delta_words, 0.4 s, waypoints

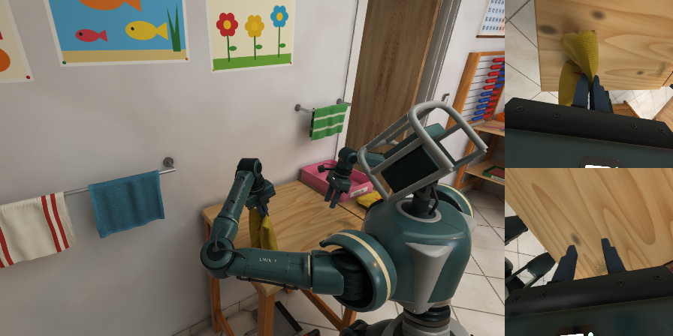R 328 626 996, -23 97 -5, -19 0 98, 40. L 48 585 843, 25 96 15, 83 -29 48, 5. Base. Camera 762, 0 43 90, 100 -1 0

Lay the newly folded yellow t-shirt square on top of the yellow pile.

R right 1 away 1 L right 30 up 42 away 17 tipnear 8 tipleft 14 close 5 B500500500
